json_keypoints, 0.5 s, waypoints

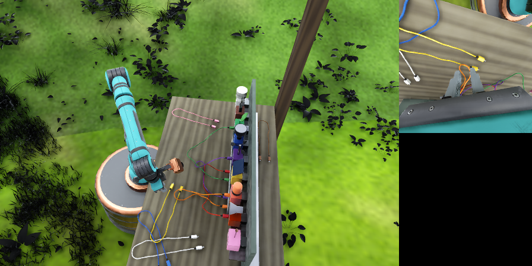R 347 -302 945, 25 15 -96, -52 85 0, 22. Base. Camera 662 -924 2198, -14 62 -77, 97 23 2
{"arm": {"points": [316.8, -319.8, 1060.2, 357.8, -319.7, 945.5, 335.9, -284.1, 945.3]}, "base": [0.0, 0.0, 0.000]}

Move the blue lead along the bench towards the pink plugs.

{"arm": {"points": [256.2, -399.7, 1013.3, 274.1, -411.1, 893.4, 245.7, -380.4, 893.5]}, "base": [-0.1, 0.0, 0.000]}
